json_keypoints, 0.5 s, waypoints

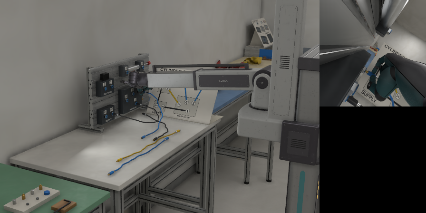R 823 -212 142, 16 -45 -88, 2 -89 46, 0, tips 17 38 103, 20 58 105, 7 33 70, -8 29 63, -17 31 56. Base. Camera -485 2124 809, 44 -86 -27, -89 -46 0
{"arm": {"points": [804.0, -157.4, 247.6, 822.4, -202.7, 137.5, 822.7, -220.5, 146.7], "thumb": [17.3, 38.5, 102.7], "index": [20.3, 57.6, 104.6], "middle": [6.9, 32.6, 69.8], "ring": [-7.6, 29.1, 63.5], "little": [-17.0, 30.7, 56.1]}, "base": [0.0, 0.0, 0.000]}

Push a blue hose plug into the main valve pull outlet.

{"arm": {"points": [808.6, -156.3, 247.3, 827.7, -201.6, 137.3, 828.0, -219.3, 146.5], "thumb": [20.0, 55.1, 88.8], "index": [23.2, 40.1, 91.6], "middle": [6.9, 32.8, 69.9], "ring": [-7.9, 29.3, 62.5], "little": [-16.6, 30.9, 56.8]}}
